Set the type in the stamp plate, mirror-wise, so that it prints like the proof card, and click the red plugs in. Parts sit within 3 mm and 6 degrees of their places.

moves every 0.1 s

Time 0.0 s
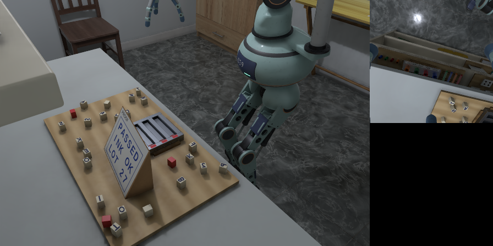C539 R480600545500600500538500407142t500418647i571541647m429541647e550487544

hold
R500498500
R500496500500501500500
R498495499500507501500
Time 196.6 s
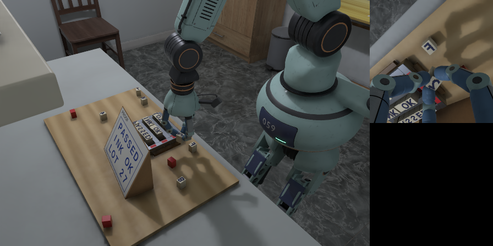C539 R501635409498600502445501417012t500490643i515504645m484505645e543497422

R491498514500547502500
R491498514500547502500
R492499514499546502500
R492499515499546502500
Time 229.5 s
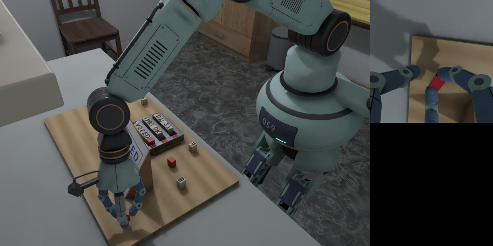C539 R472640346504597477480524595026t500475646i515509647m484510647e526526400

R560494511500494500500
R560495516501493499500
R558495522501492499500
R552495532500491499500
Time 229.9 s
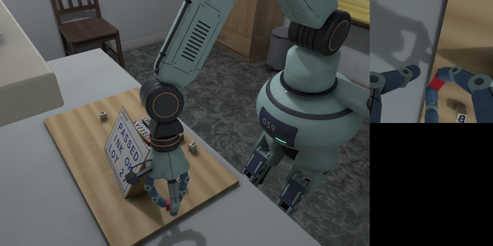C539 R498637353506597477471523593026t500475646i515509647m484510647e538510403

R543495543500490499500
R525495553501490499500
R507496560501490499500
R490497560501491499500
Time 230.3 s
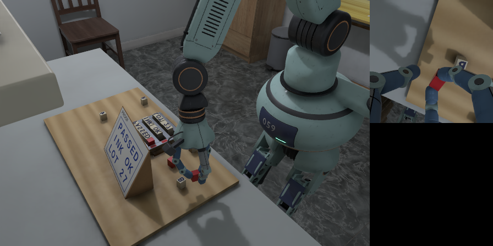C539 R510635375509597478457524587026t500475646i515510647m484510647e543501413

R478498560501491499500
R471499556500493499500
R467500551500494500500
R467501544501495500500
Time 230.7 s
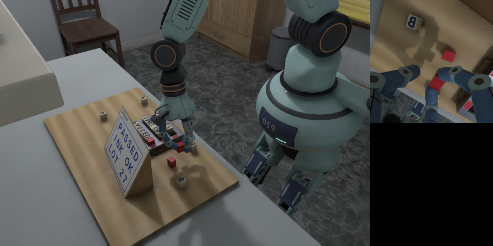C539 R499634400512597479448525582026t500475646i515510647m484510647e537501425

R472502536501496500500
R477503528501497500500
R482505520501498500500
R489506512
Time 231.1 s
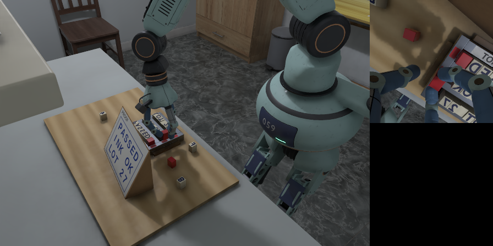C539 R489636412514597480444524579026t500475646i515510647m484510647e530505430

R495506506
hold
R500501500
hold
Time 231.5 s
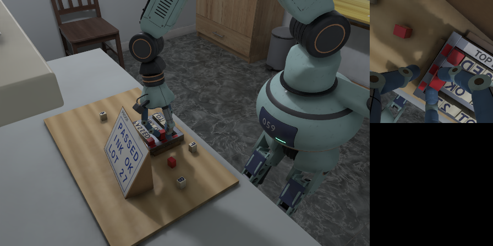C539 R487637414514597480444524579026t500475646i515510647m484510647e529506431

hold
hold
R499501500499499499500
R498502500498498499500
R498502501499498499500
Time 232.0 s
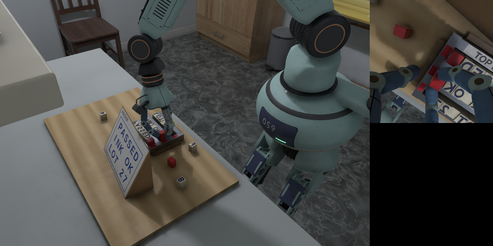C539 R487638414515597479443526578026t500475646i515510647m484510647e528507431

R499501502
R499501502
R498500502
R499501501
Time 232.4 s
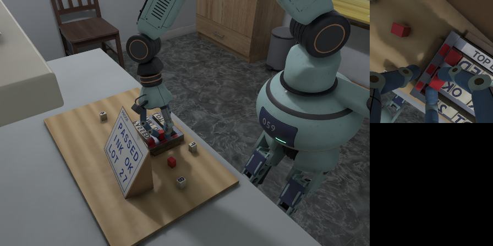C539 R486638415516597479443526578026t500475646i515510647m484510647e527507431

R500503500
R500504500
R500503500
R500503499
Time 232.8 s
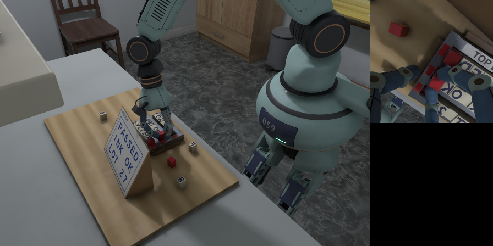C539 R486640415515597479443526578025t500475646i515509646m483510647e527508431

R500504499
R500503500
hold
R500500500m506500498
hold
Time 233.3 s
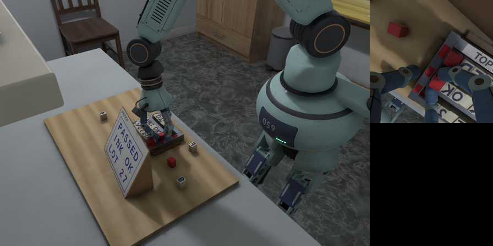C539 R487640414516597479443526578026t500475646i515510647m483510647e526509431

Ri503502500m497502500
hold
hold
Ri503502499m497502499
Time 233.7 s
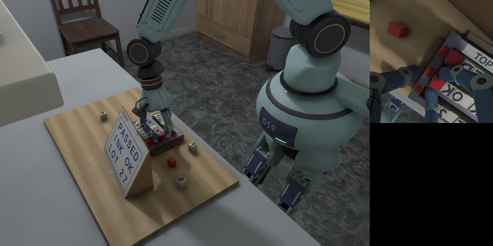C539 R487640414515597479443526578028t500475646i517511646m482510647e526509431

hold
Ri503502499m496503500
Ri505502501m494505502
Ri507503502
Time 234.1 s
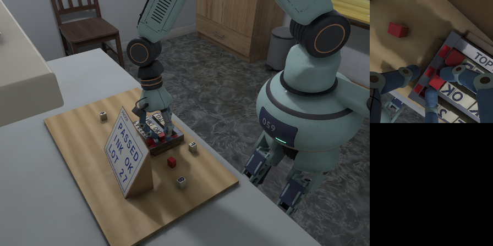C539 R487640414515597479443526578030t500475646i518512645m481511646e526509431

Ri507503502
Ri507503502
hold
Ri507502502m495503502
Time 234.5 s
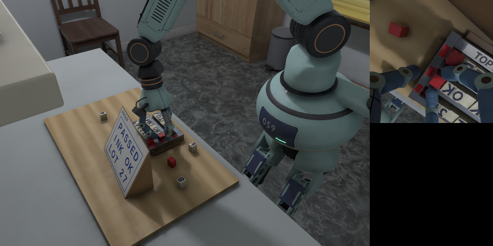C539 R487640414515597479443526578031t500475646i519512645m481512646e526509431

hold
Rm495502502
Rm495502502
hold
Ri504501501m496501501
R500500500i501500500m499500500
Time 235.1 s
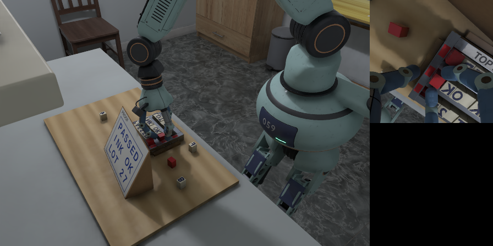C539 R487640414515597479443526578031t500475646i520512645m481511646e526508431

R500498500i500501500m500501500
R500494500i500501500
R500490499499499500500i500500501m499501500
R501490497499494502500i501500501m498501500
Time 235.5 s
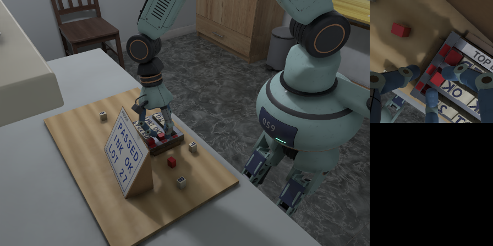C539 R487638414515597479442526577032t500475646i520513645m480512646e528507431

R502492495500487504500i502500501
R504495491500478506500
R506498488500470508500m499500500
R507500484500463509500
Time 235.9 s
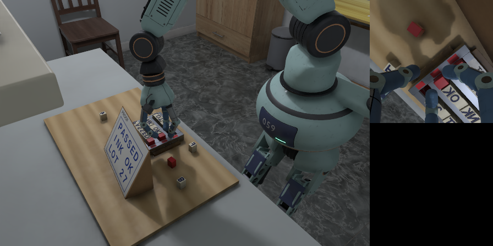C539 R488635411513598483419520555034t500475646i522513646m478513646e531504429

R508501483500458510500
R508502482501456510500
R508502482502457509500
R508503483503458507500
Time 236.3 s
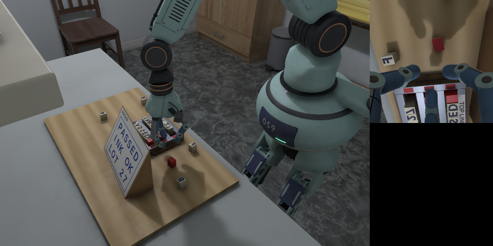C539 R491636404508599490400508502035t500475646i522513646m478513646e535503423

R508503484503460506500
R507503486503465505500
R506504488503470504500
R505505490502476502500
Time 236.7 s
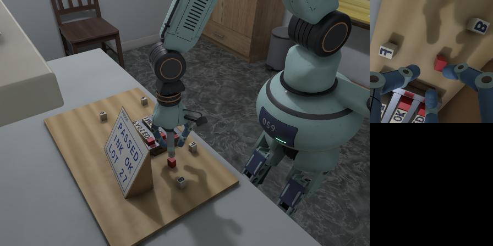C539 R495638397502600498418500443035t500475646i522513646m478513646e537503418

R503505493502482501500
R501506496501490501500
R501506498500496501500
hold
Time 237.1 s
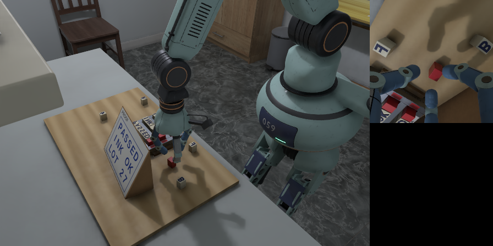C539 R496640395501600500430500429035t500475646i522513646m478513646e537504415

hold
R500501500500500500500
R500505501
R499509501
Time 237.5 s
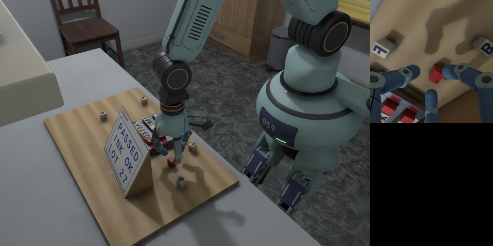C539 R496642395500600500430500428035t500475646i522513646m478513646e536505415

R499511501501501500500
R500510501
hold
hold
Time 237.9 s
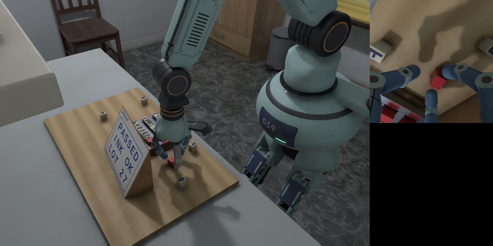C539 R495645396500600501430501429035t500475646i522513646m478513646e534507414

R500500500
hold
Rt500505500i496497500m505497500
Rt500511500i491494500m510494500
Rt500511500i490494500m510494500
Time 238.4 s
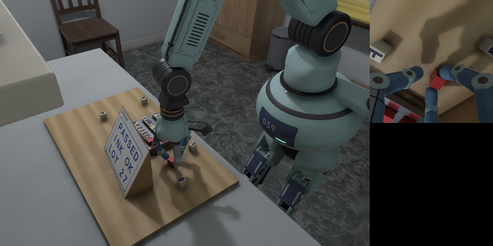C539 R495645396500600501430501429022t500482646i517509647m483510647e534507414

Rt500503500i497499500m502499500
Rt500500498i496499497m504498497
Rt500502497i491497494m508496494
Rt500506496i488494493m512494493
